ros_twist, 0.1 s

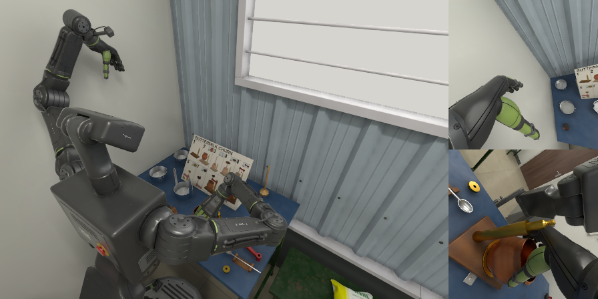R 339 -87 119, -2 43 -90, -100 0 2, 95, tips 15 -10 124, 21 99 125, 4 101 125, -12 101 122, -27 92 108. L 394 433 684, 0 0 -100, -92 -39 0, 96, tips 15 12 123, 21 -106 124, 4 -106 125, -13 -107 122, -28 -104 102. Base. Camera -165 -481 961, 70 42 -58, 53 -85 2

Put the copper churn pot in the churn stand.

right_twist: {linear: {x: -0.001, y: 0.002, z: 0.093}, angular: {x: 0.00, y: 0.00, z: 0.00}}
right_gripper: {position: 0.096}
right_thumb: {thumb_x: -0.013, thumb_y: -0.084, thumb_z: -0.048}
right_index: {index_x: 0.000, index_y: 0.083, index_z: -0.039}
right_middle: {middle_x: -0.001, middle_y: 0.062, middle_z: -0.029}
right_ring: {ring_x: -0.003, ring_y: 0.067, ring_z: -0.029}
right_little: {little_x: -0.005, little_y: 0.088, little_z: -0.051}
left_twist: {linear: {x: 0.000, y: 0.000, z: 0.000}, angular: {x: 0.00, y: 0.00, z: 0.00}}
left_gripper: {position: 0.096}
left_thumb: {thumb_x: 0.000, thumb_y: 0.000, thumb_z: 0.000}
left_index: {index_x: 0.000, index_y: 0.000, index_z: 0.000}
left_middle: {middle_x: 0.000, middle_y: 0.000, middle_z: 0.000}
left_ring: {ring_x: 0.000, ring_y: 0.000, ring_z: 0.000}
left_little: {little_x: 0.000, little_y: 0.000, little_z: 0.000}
cmd_vel: {linear: {x: 0.000, y: 0.000}, angular: {z: 0.00}}
